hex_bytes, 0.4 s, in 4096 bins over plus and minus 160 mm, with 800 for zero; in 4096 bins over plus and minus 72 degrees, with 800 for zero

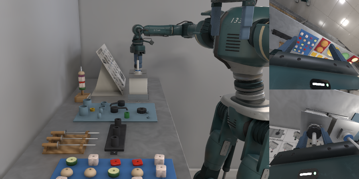R 19 299 1602, 1 100 0, 39 0 -92, 45. L 234 47 684, 0 100 0, 28 0 -96, 110. Base. Camera 1341, 0 27 96, 100 0 0

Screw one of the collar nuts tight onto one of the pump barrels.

8008008008028007E87AD800800800800800800000800800800
